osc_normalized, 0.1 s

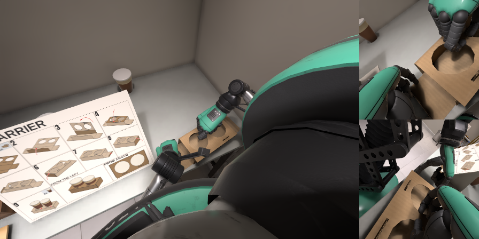R 239 -313 49, 1 1 -100, 1 100 1, 4, tips 18 32 106, 18 59 108, 7 44 69, -10 41 61, -22 40 55. L 242 -167 19, -14 -13 -98, -93 34 9, 48, tips 13 -5 123, 15 -92 124, 6 -43 75, -10 -40 66, -21 -39 59. Base. Head -36 54. Camera 79 -42 593, 44 -35 -83, -59 -81 3

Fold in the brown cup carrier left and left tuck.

[0.000, 0.000, 0.000, 0.000, 0.000, 0.000, 0.98, 0.000, 0.000, 0.000, 0.000, 0.000, 0.000, 0.000, 0.000, 0.000, 0.000, 0.000, 0.000, 0.000, 0.000, 0.000, -0.003, 0.020, 0.014, -0.027, -0.088, 0.013, 0.03, 0.000, 0.000, 0.000, 0.000, 0.000, 0.000, 0.000, 0.000, 0.000, 0.000, 0.000, 0.000, 0.000, 0.000, 0.000, 0.000, 0.000, 0.000, 0.000, 0.000]
